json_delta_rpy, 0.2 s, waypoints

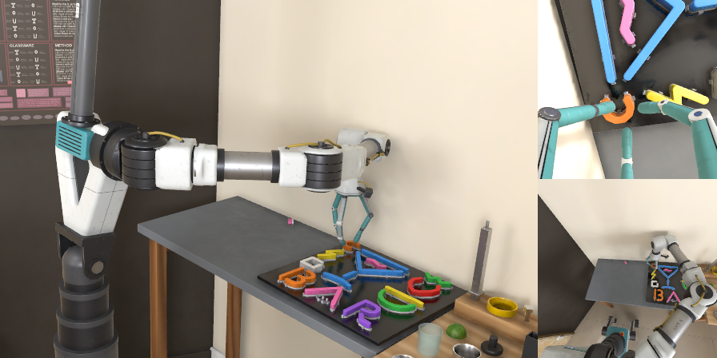R 672 -310 49, 4 -1 -100, -74 67 -3, 36, tips 0 -26 200, 20 12 199, -21 11 199. Base. Camera -766 -1399 833, 67 66 -32, 71 -70 5

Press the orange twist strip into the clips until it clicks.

{"arm": {"position": {"x": 14.0, "y": -12.9, "z": 1.5}, "rotation": {"roll": -4.3, "pitch": -3.2, "yaw": -11.0}, "grip": 0.20, "thumb": {"thumb_x": 0.0, "thumb_y": 1.5, "thumb_z": 0.0}, "index": {"index_x": 0.4, "index_y": 0.1, "index_z": -0.1}, "middle": {"middle_x": 0.2, "middle_y": 0.9, "middle_z": 1.0}}, "base": {"forward": -0.1, "left": 0.0, "turn_left": 0.0}}
